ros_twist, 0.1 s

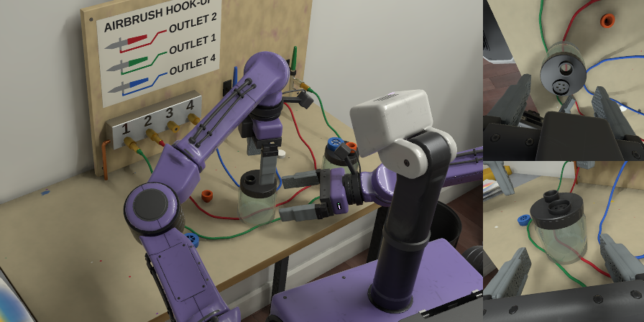R 454 -55 56, 50 81 -31, 85 -52 0, 94. L 485 -3 138, 0 -1 -100, 98 -21 1, 86. Base. Camera -520 577 1023, 70 -37 -61, -44 -90 5

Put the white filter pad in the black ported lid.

right_twist: {linear: {x: 0.000, y: 0.000, z: 0.000}, angular: {x: 0.00, y: 0.00, z: 0.00}}
right_gripper: {position: 0.094}
left_twist: {linear: {x: -0.009, y: -0.003, z: 0.000}, angular: {x: 0.00, y: 0.00, z: 0.00}}
left_gripper: {position: 0.086}
cmd_vel: {linear: {x: 0.000, y: 0.000}, angular: {z: 0.00}}
